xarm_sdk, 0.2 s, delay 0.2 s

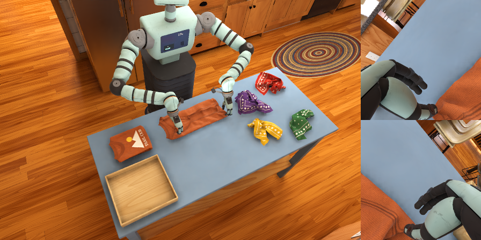R 533 -183 919, -14 0 -99, 99 2 -14, 28, tips 13 19 104, 18 60 105, 3 59 105. L 536 140 912, -13 -1 -99, -99 2 13, 28, tips 13 -19 104, 17 -60 105, 3 -60 105. Base. Camera 1202 -522 2098, -50 27 -82, 43 90 3
right.set_servo_cartesian([532.9, -183.5, 918.8, -172.0, 0.1, 91.4])
right.set_gripper_position(296)
right.move_thumb(13.0, 18.8, 104.5)
right.move_index(17.7, 59.5, 104.9)
right.move_middle(3.5, 59.4, 105.2)
left.set_servo_cartesian([536.0, 140.0, 912.4, 172.3, -0.5, -91.2])
left.set_gripper_position(298)
left.move_thumb(12.6, -18.9, 104.4)
left.move_index(17.3, -59.6, 105.3)
left.move_middle(3.4, -60.0, 105.2)
base.move(0.0, 0.0, 0.0)

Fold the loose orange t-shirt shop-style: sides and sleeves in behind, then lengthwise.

right.set_servo_cartesian([536.4, -190.4, 918.4, -171.9, 0.0, 89.9])
right.move_thumb(13.1, 18.6, 104.5)
right.move_index(17.6, 59.6, 104.9)
right.move_middle(3.5, 58.9, 105.2)
left.set_servo_cartesian([536.5, 139.0, 911.9, 172.1, 0.2, -90.2])
left.set_gripper_position(299)
left.move_thumb(12.7, -18.8, 104.4)
left.move_index(17.2, -59.7, 105.2)
left.move_middle(3.3, -60.4, 105.2)
base.move(0.0, 0.1, 0.0)
